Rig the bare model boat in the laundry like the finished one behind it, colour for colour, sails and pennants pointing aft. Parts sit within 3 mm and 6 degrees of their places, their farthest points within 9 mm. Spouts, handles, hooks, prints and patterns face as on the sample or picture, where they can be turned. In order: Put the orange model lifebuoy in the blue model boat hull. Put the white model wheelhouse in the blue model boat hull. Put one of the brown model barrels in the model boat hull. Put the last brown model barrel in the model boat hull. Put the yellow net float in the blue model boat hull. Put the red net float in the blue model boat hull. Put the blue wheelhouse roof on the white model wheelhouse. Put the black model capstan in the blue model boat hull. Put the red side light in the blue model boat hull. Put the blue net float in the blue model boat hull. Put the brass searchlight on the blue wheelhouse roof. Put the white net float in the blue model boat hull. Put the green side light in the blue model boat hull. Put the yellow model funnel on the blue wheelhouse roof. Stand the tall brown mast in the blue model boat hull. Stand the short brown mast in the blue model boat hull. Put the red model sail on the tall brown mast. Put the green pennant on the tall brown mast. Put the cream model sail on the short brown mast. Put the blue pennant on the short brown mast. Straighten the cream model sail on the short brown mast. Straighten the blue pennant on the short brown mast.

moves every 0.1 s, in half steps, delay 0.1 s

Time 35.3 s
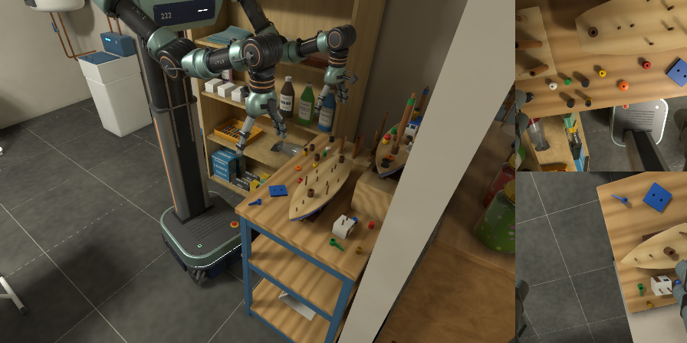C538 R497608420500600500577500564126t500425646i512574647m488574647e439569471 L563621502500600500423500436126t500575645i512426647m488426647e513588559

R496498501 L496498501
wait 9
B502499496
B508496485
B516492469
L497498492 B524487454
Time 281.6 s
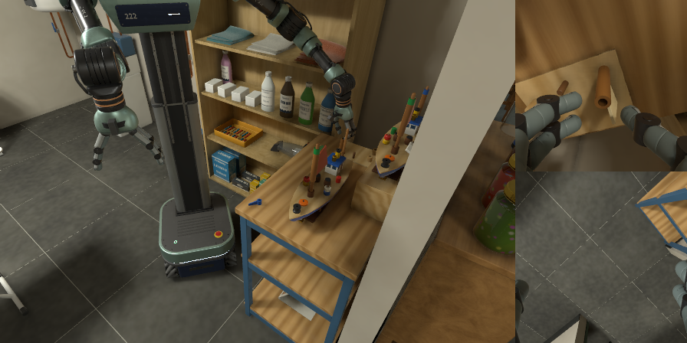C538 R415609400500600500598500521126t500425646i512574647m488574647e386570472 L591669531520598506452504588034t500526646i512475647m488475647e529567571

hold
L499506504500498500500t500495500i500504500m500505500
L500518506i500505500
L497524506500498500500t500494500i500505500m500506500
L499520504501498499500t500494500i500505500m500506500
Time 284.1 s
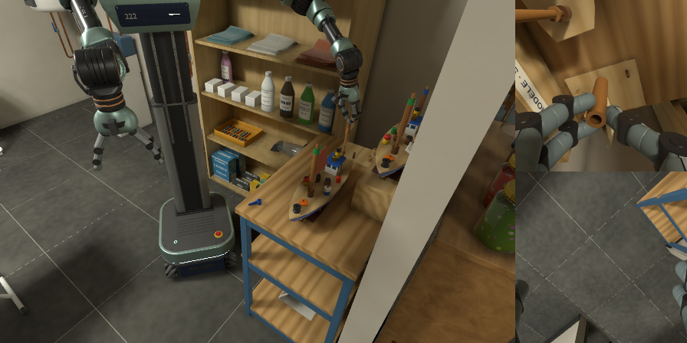C538 R415609400500600500598500521126t500425646i512574647m488574647e386570472 L586638511520598508450504587004t500510645i512487647m488491646e541542569

L482418437
L484430444
L486450454
L489474468t500486493i500515493m500508496
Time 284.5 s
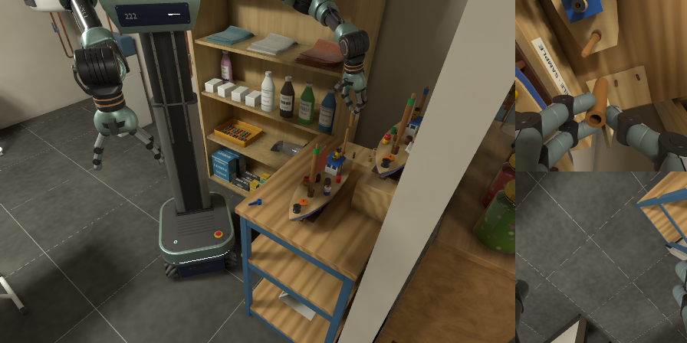C538 R415609400500600500598500521126t500425646i512574647m488574647e386570472 L584623498520598508450503587004t500510645i512487647m488491646e542544564

L492490485
hold
Li500516493m500506498
L497496506
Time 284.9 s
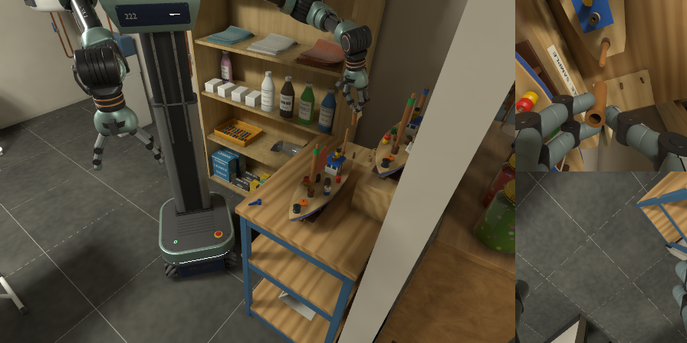C538 R415609400500600500598500521126t500425646i512574647m488574647e386570472 L582618492520598508450503587002t500510644i512487647m488493645e540550561

hold
L497496503499500501500
L497496503497498503500
L497496506495496506500
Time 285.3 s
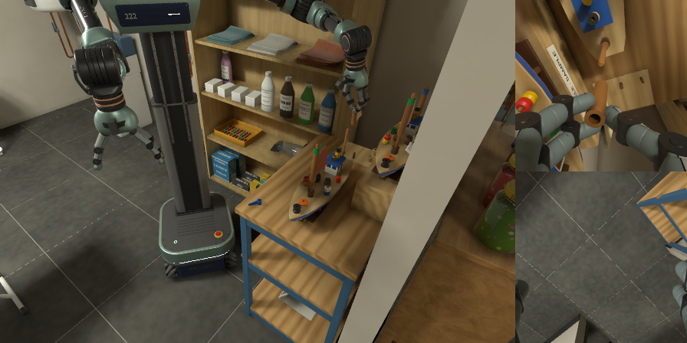C538 R415609400500600500598500521126t500425646i512574647m488574647e386570472 L582618492520598507450503587003t500510644i512487647m488493645e540550561

L497498506493496510500
L497498509492494512500
L497496506493494510500
L497496506493496507500
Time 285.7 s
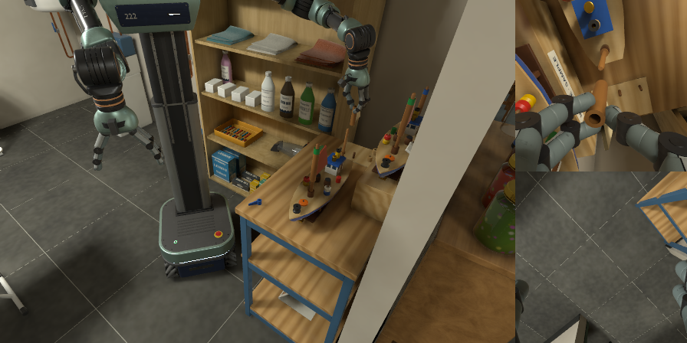C538 R415609400500600500598500521126t500425646i512574647m488574647e386570472 L582618492514599504448504585003t500510644i512487647m488493645e542546562

hold
hold
hold
hold
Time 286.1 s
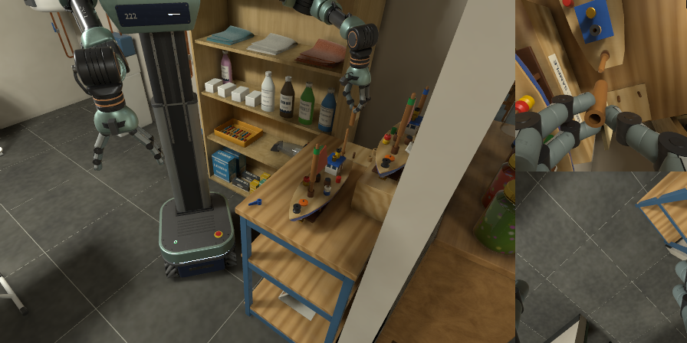C538 R415609400500600500598500521126t500425646i512574647m488574647e386570472 L582618493510600501446505584003t500510644i512487647m488493645e542543563

hold
L496496504i500517492m500505498
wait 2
L492498500
L489500498
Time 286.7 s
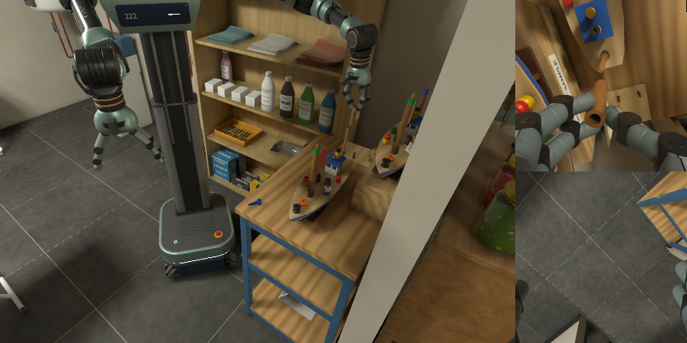C538 R415609400500600500598500521126t500425646i512574647m488574647e386570472 L582618493510600501446505584003t500510644i512487647m488493645e542543563

L487500496
L487500496
L486500495
L486502495499498499500
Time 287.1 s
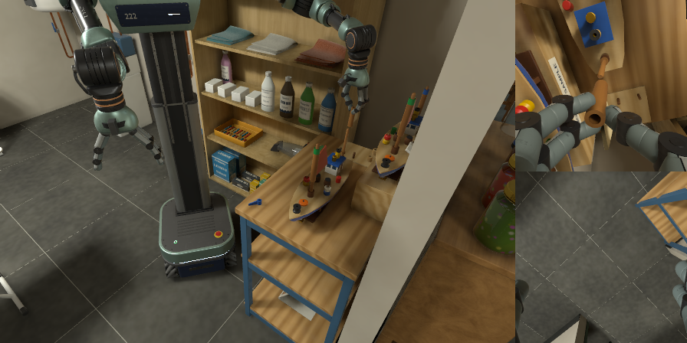C538 R415609400500600500598500521126t500425646i512574647m488574647e386570472 L580619491510600501446505584003t500510644i512487647m488493645e542546562

L489502498
L492502500
L494510503
L497520506
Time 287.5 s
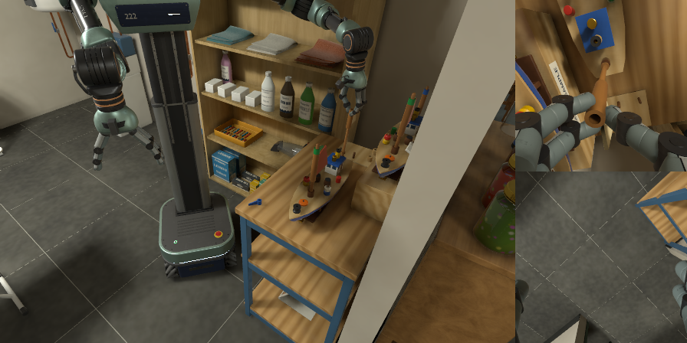C538 R415609400500600500598500521126t500425646i512574647m488574647e386570472 L578620490510599501445505583003t500510644i512487647m488493645e541548562

L497534506
L497546506
L499560507499500501500
L499566507497500500500
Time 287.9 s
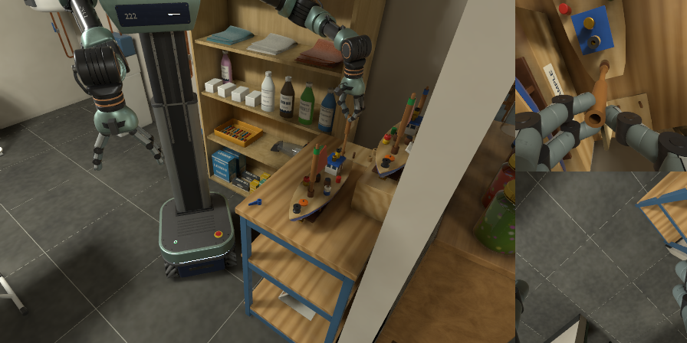C538 R415609400500600500598500521126t500425646i512574647m488574647e386570472 L579627491510599501445505583003t500510644i512487647m488493645e538555561

L499572507497500500500
L499570507497500500500i500518491m500504499
L499556504
L497542506
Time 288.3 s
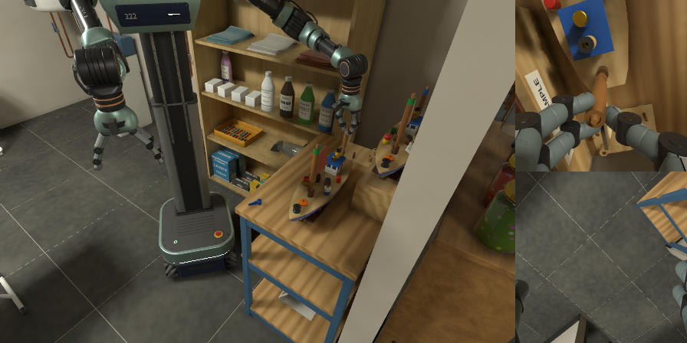C538 R415609400500600500598500521126t500425646i512574647m488574647e386570472 L579642491509600499445506583003t500510644i512487646m488493645e533565559

L497522503
Lt500487494i500516492
L496506504
hold
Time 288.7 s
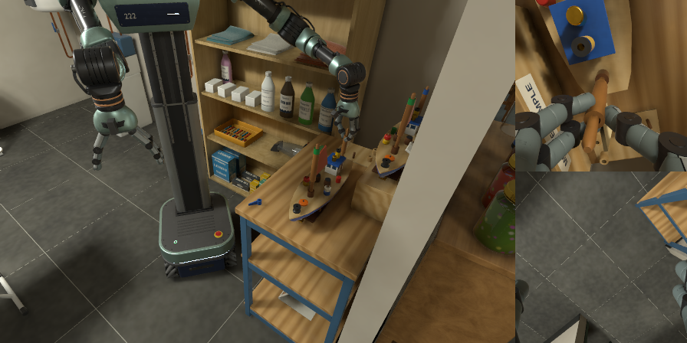C538 R415609400500600500598500521126t500425646i512574647m488574647e386570472 L579647492510600498445507583002t500509644i512487646m488493645e531569557

L499506504t500490496i500514494m500503499
L499504504t500497499i500505499m500501500
L499500504499500501500t500501500i500499500m500499500
L496498504t500502500i500498500m500498500
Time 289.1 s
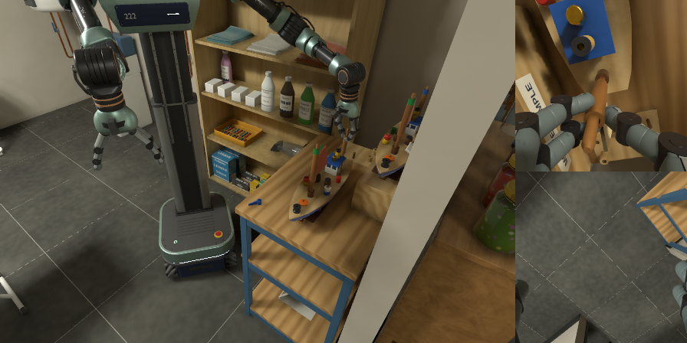C538 R415609400500600500598500521126t500425646i512574647m488574647e386570472 L579648492510600498445507583003t500510644i512486646m488493645e531569557

Lt500503500i500497500m500496500
L497496503t500504500i500496500m500495500
Lt500514500i500487500m500482501
Lt500513501i500486500m500479501
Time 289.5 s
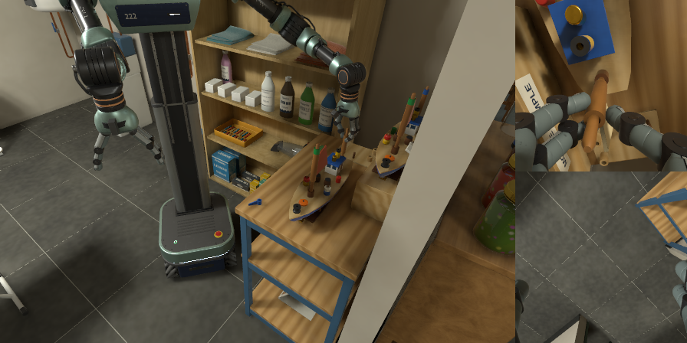C538 R415609400500600500598500521126t500425646i512574647m488574647e386570472 L579648492509600498445507583009t500513645i512482646m488490645e531568558

L496492502i500491500m500485501
L497478503i500500501m500495500
L497458503t500502500i500504500m500501500
L496432502
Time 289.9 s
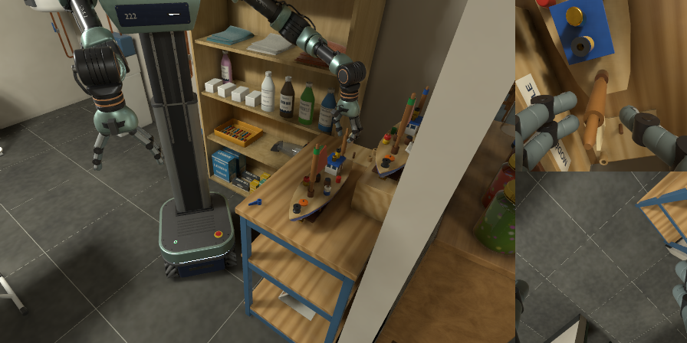C538 R415609400500600500598500521126t500425646i512574647m488574647e386570472 L579647492509600498445507583036t500525645i512471646m488473646e532567558

L487422496i500502500
L456458483
L421504467500500503500
L405536458
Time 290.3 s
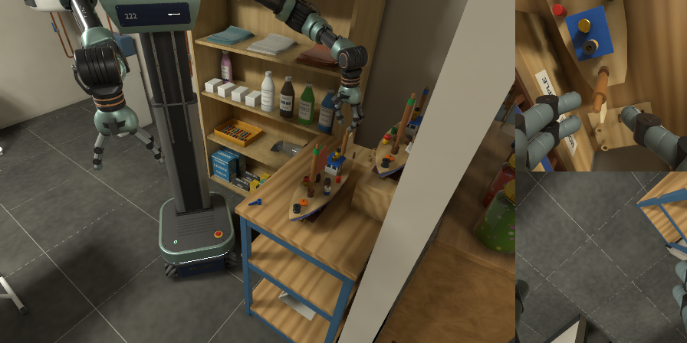C538 R415609400500600500598500521126t500425646i512574647m488574647e386570472 L576634490509600498445507583035t500526645i512474647m488474646e536559562

L407544456500498503500
L408548458
L410550459
L410548462499500501500
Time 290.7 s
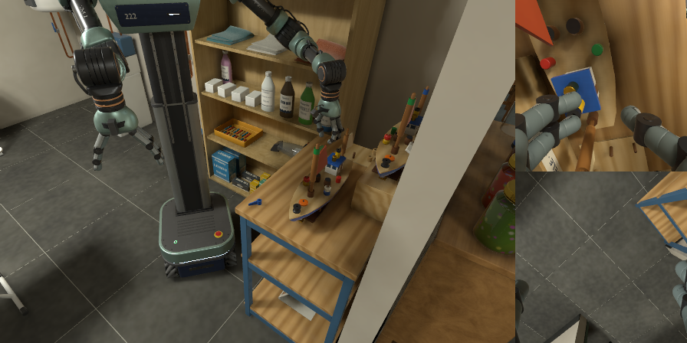C538 R415609400500600500598500521126t500425646i512574647m488574647e386570472 L559642482507600498444506583035t500526645i512475647m488474646e526575557

L408548460
L410548459500500503500
L408550458
L410548459500498503500
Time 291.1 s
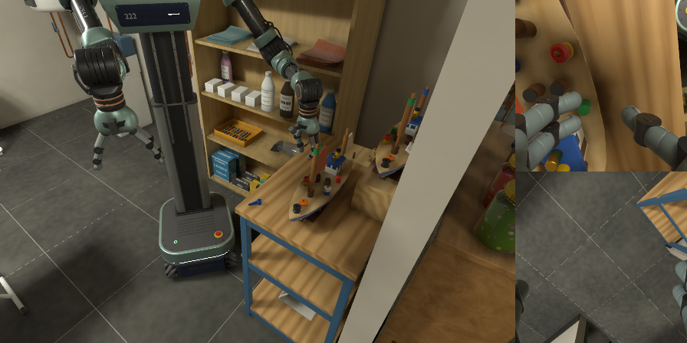C538 R415609400500600500598500521126t500425646i512574647m488574647e386570472 L538654472506600498444505583035t500526645i512475647m488474646e510589549

L411550460
L408550460499500501500
L410548462499500501500
L411548460
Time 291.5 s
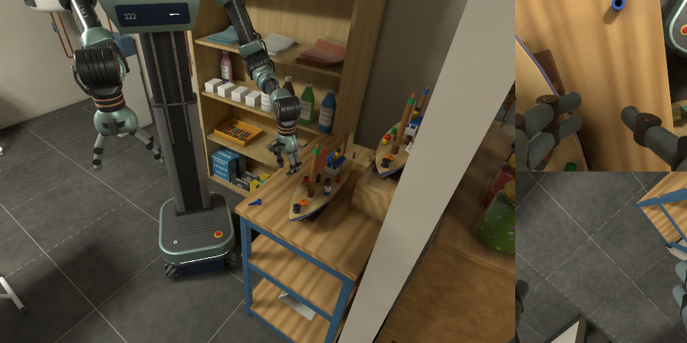C538 R415609400500600500598500521126t500425646i512574647m488574647e386570472 L519665463504600498443504582035t500526645i512475647m488474646e493597540

L415552462499500501500
L423554466
L438552472499500501500
L461544483
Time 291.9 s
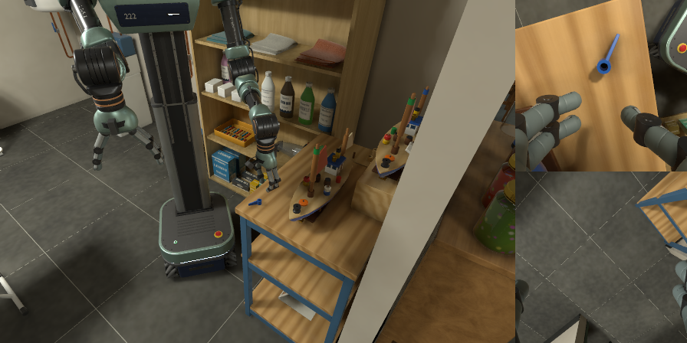C538 R415609400500600500598500521126t500425646i512574647m488574647e386570472 L501677455503600498443504582035t500526645i512475647m488474646e479599531

L479536494
L493518499
hold
hold
